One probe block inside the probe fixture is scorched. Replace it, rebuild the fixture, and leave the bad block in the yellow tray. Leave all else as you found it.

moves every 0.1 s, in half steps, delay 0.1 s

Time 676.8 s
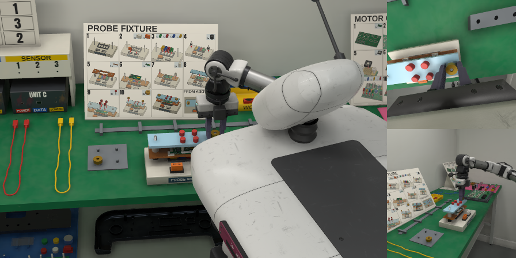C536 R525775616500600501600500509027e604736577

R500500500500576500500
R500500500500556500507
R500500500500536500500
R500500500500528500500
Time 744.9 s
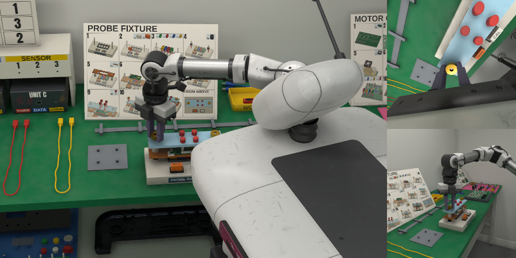C536 R483774611500600501571501430024e569708583

R500500500500580500500
R500500500500562500500
R500500500500530500500
hold
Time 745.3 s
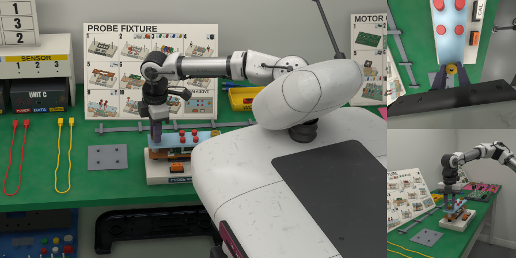C536 R483774611500600501529501404024e567703580

hold
R500500500500500500514
hold
hold
hold
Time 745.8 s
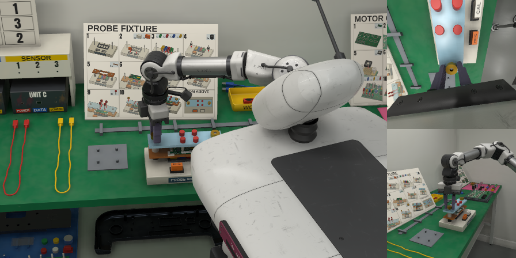C536 R483774611500600501528501404034e567703580

hold
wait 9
R500500500500486500500
R500500500500462500500
R500500500500444500500
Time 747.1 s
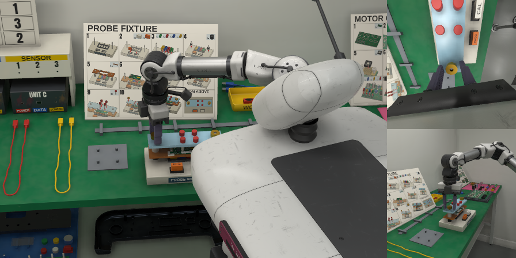C536 R483774611500600501532501405038e567703580

R500500500500438500500
R500500500500438500500
R500502500500438500500
R498500499500438500500
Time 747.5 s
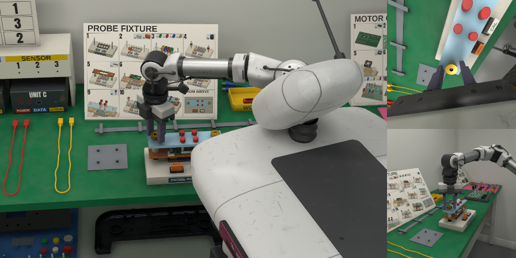C536 R483774611500600500569501428038e569707582

R500500500500438500500
R500500500500438500500
R500500500500438500500
R498500499500438500500
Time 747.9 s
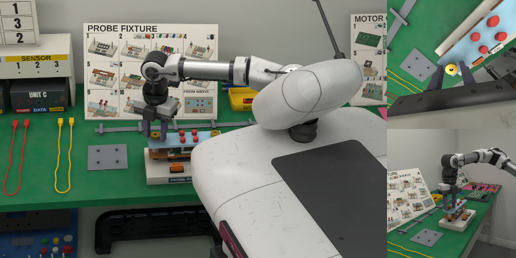C536 R483774611499600500594501466038e570712585

R498500499500438500500
R499500502500438500500
R500502500500438500500
R500500500500438500500
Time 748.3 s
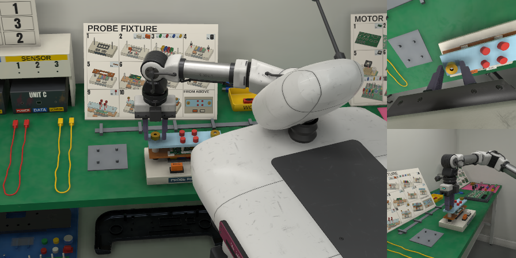C536 R483774611499600500599501512038e570716587

R500500500500438500500
R500500500500438500500
R500500500500438500500
R500500500500438500500
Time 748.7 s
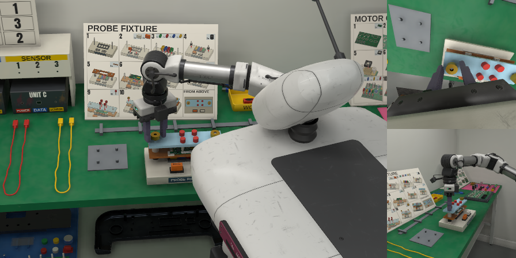C536 R483774611499600500583501555038e570720588

R500500500500438500500
R500500500500438500500
R502502501500438500500
R502500501500438500500
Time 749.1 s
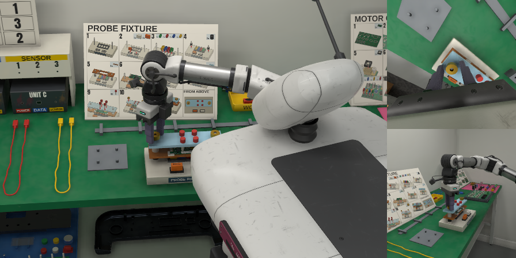C536 R483774611500600499550501587038e570724590

R500500500500438500500
R500500500500438500500
R500500500500438500500
R500500500500438500500
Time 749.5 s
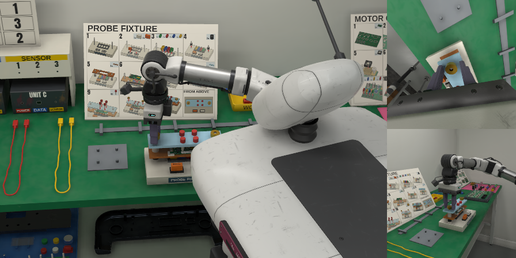C536 R483774611500600499505501600038e570727591

R501500498500450500500
R501500498500476500500
hold
hold
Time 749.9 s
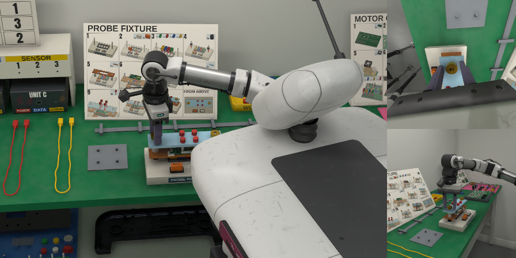C536 R483774611500600499472501596038e570729592

hold
R497500501500500500500
hold
R500502500
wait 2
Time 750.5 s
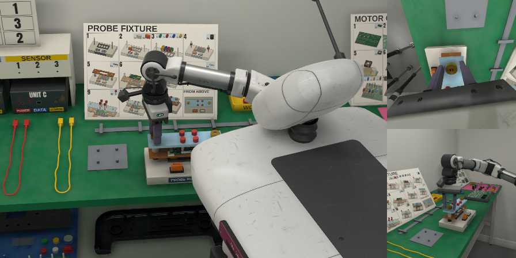C536 R483774611500600500472501596038e570729592

hold
R500500500500500500497
hold
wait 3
R500500500500500500497
